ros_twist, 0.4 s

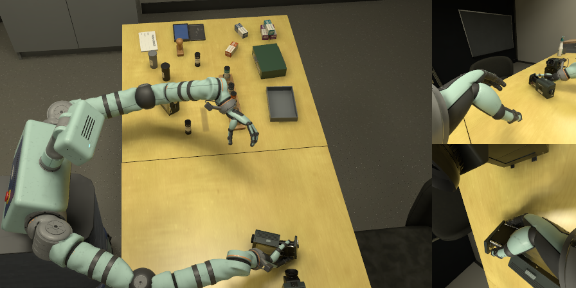R 898 -291 808, 83 55 8, 22 -19 -96, 67, tips 11 18 106, 19 98 100, 1 98 104. L 786 38 945, -7 -67 -74, -92 32 -20, 62, tips 13 -2 105, 17 -76 106, 3 -76 105. Camera 565 -933 2258, 8 59 -80, 99 -11 2

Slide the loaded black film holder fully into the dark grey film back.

right_twist: {linear: {x: 0.000, y: 0.000, z: 0.000}, angular: {x: 0.00, y: 0.00, z: 0.00}}
right_gripper: {position: 0.081}
right_thumb: {thumb_x: 0.002, thumb_y: -0.031, thumb_z: -0.004}
right_index: {index_x: 0.000, index_y: -0.003, index_z: 0.002}
right_middle: {middle_x: 0.003, middle_y: -0.010, middle_z: 0.000}
left_twist: {linear: {x: 0.000, y: 0.000, z: 0.000}, angular: {x: 0.00, y: 0.00, z: 0.00}}
left_gripper: {position: 0.062}
left_thumb: {thumb_x: 0.000, thumb_y: 0.000, thumb_z: 0.000}
left_index: {index_x: 0.000, index_y: 0.000, index_z: 0.000}
left_middle: {middle_x: 0.000, middle_y: 0.000, middle_z: 0.000}
